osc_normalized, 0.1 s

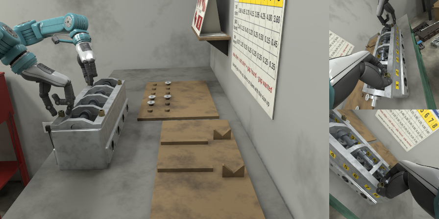R 495 -67 149, 0 0 -100, 100 -6 0, 10, tips 15 29 124, 15 65 125, 6 43 73. L 535 219 148, 0 1 -100, -44 90 1, 11, tips 15 -29 124, 15 -65 125, 7 -44 74. Base. Camera 702 -809 430, 9 92 -38, 99 -12 -4

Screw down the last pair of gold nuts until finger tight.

[0.000, 0.000, 0.000, 0.008, 0.009, 0.286, 0.79, 0.000, 0.000, 0.000, 0.000, 0.000, 0.000, 0.000, 0.000, 0.000, 0.004, -0.002, 0.002, 0.001, 0.011, 0.275, 0.77, 0.000, 0.000, 0.000, 0.000, 0.000, 0.000, 0.000, 0.000, 0.000, 0.000, 0.000, 0.000]
